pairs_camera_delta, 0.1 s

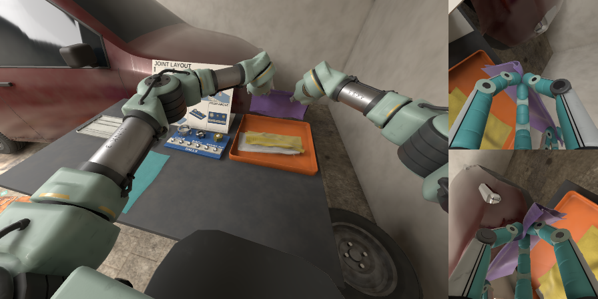R 315 -218 678, 22 -13 97, -14 98 16, 4, tips 0 -8 147, 9 6 147, -8 7 147. L 150 -257 703, 21 -13 97, 14 -98 -16, 4, tips 0 8 146, 9 -6 147, -9 -7 147. Base. Head 18 42. Camera 484, 0 -74 -67

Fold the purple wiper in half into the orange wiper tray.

R: position x=+0 y=+0 z=+1 grip=-4 thumb thumb_x=+0 thumb_y=+4 thumb_z=-2 index index_x=+0 index_y=-2 index_z=+0 middle middle_x=+0 middle_y=-2 middle_z=+0 | L: position x=+0 y=+0 z=+1 grip=-4 thumb thumb_x=+0 thumb_y=-3 thumb_z=-2 index index_x=+0 index_y=+2 index_z=+0 middle middle_x=+0 middle_y=+2 middle_z=-1 | base forward=+0 left=+0 turn_left=+0.0
